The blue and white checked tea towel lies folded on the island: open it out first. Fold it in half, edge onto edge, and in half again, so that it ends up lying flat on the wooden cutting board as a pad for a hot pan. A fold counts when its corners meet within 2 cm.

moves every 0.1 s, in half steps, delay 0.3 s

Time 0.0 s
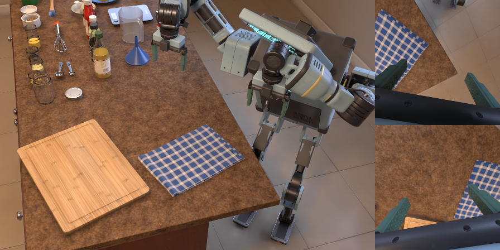C543 R491760611501600500589499454110e509720685 L575756545500600501589500454110e641736528

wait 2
R498502499498500499500
R497504501496500499500
R496508501494500498500
R494510500493498496500
R492512498491498495500
R490514497489498494500
R490518497487496494500e476542516
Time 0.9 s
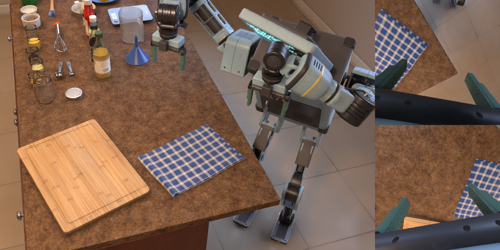C543 R490762612502600497589497455110e508722686 L575756545500600501589500454110e641736528

R491522495485496493500e472550516
R490524491483496493500e472552514
R492524485482494492500e471558512
R496528480480494491500e470564509
R497530476478494489500e469568505
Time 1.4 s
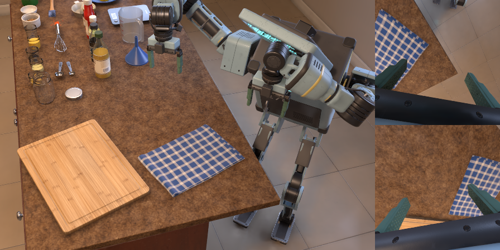C543 R488766610509598485590486458110e503732690 L575756545500600501589500454110e641736528

R498530472478492489500e469572499
R503530465478488489500e469576492
R507530458476488490500e469582486
R511530453476488488500e469584478
R513532447478484489500e469582465
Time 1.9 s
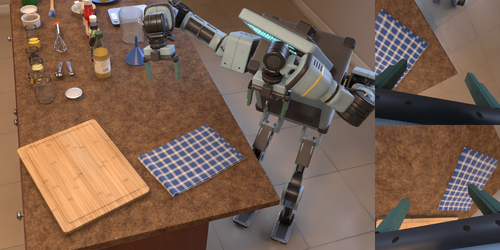C543 R487774604520592467590470469110e495750692 L575756545500600501589500454110e641736528

R517534440480482490500e473578454
R525534434484478491500e472574443
R533532431485476493500e476564429
R538528426489474496500e480550424
R542526427494472500500e484536419
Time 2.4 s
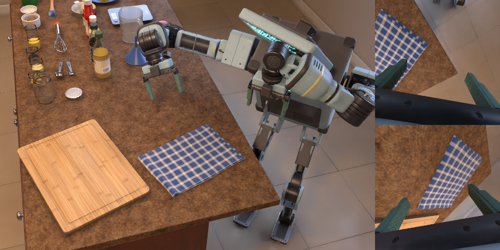C543 R491783589535581453589456490110e486772684 L575756545500600501589500454110e642736528

R548522429495472503500e487522420
R551522432498472506500e491510417
R549518438501472511500e494498418
R545516443502472513500e498488422
R540516452505472516500e500480427
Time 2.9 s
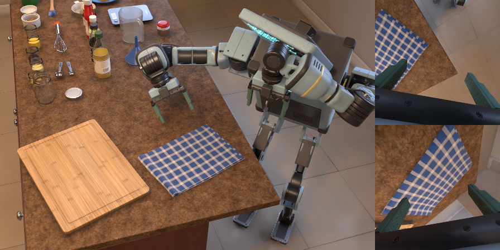C543 R503790570548577458588455517110e481785662 L575756545500600501589500454110e641736528

R534516458507476519500e503472432
R528514465508478521500e505466439
R522512471508480521500e507462446
R517510474508482521500e509462451
R511508478510482522500e511458459
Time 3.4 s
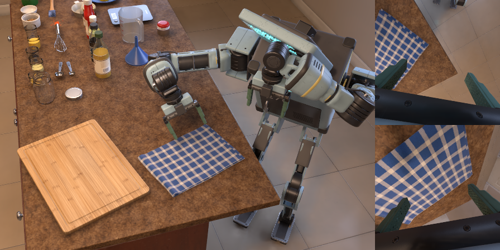C543 R515794556544586474586467538110e481781641 L575756545500600501589500454110e641736528

R506508481509484524500e512456464
R501504484507486523500e512460464
R498502487508488521500e512462468
R495498490508490521500e514460475
R494494492506492521500e514462477
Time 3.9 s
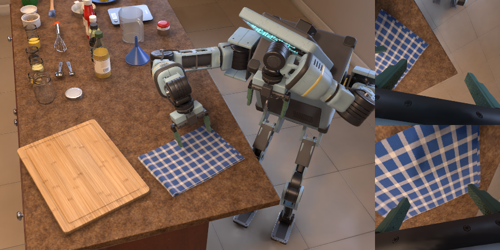C543 R518797549528595488584482551110e484770628 L575756545500600501589500454110e642735528

R494498494507494519500e513470479
R490494493505494516500e512472481
R489494494506496514500e512470487
R492496498505496512500e509478490
R494496500503498509500e507486492
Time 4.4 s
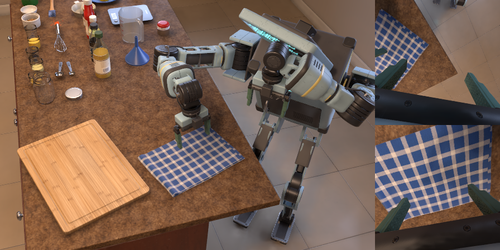C543 R517796547509599496582494557110e487760621 L575756545500600501589500454110e641736528

R494496498502498507500
R496500499
hold
hold
R500520500
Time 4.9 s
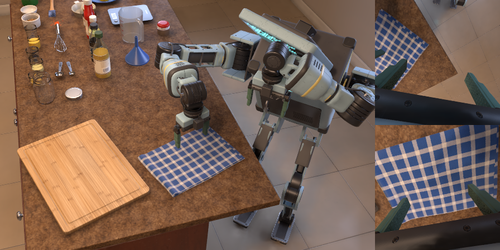C543 R515796546500600500580500560110e490755619 L575756545500600501589500454110e641736528

R500544500e494514505
R500564500e492522506
R500574500e493528502
R500574500
R499566502
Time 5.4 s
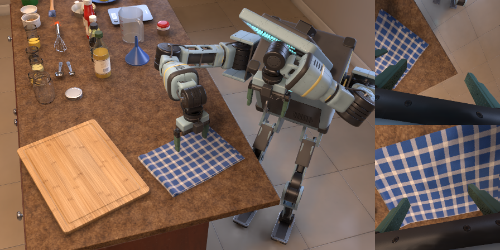C543 R515802546500600500580500560110e489756619 L575756545500600501589500454110e641736528

R500544500
R500530500
hold
R500510500
hold
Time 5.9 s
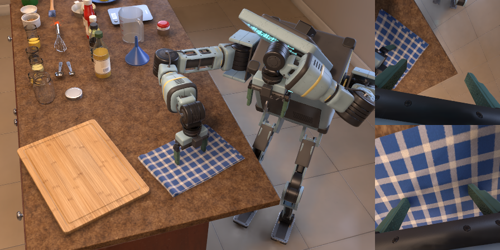C543 R515818546500600500580500560110e488764619 L575756545500600501589500454110e641736528

hold
R500506500500506500500 L501502496502492501495e508490501
R501504498500512500500 L503504490504482501486e521480500
R504504493500520500500 L509508478506474502500e535478496
R509504490502526501500 L513514464510468503491e542490488
R512504487502526501500 L521522448510464503500
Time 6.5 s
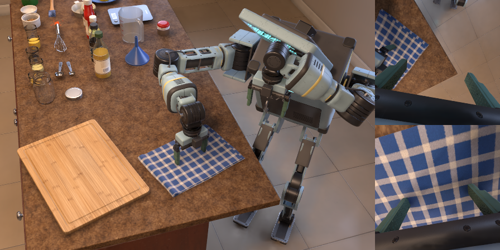C543 R515818546501600500581500558110e487764619 L575756544500600501590501456106e642735528

R516504484500526500500 L525528434510462503491
R519504481500528500500 L528532425510464503500
R519504479500528500500 L530534419508464502491
R519504479500526500500 L531536415508464502500
R519504481500526500500 L529536415508464502492
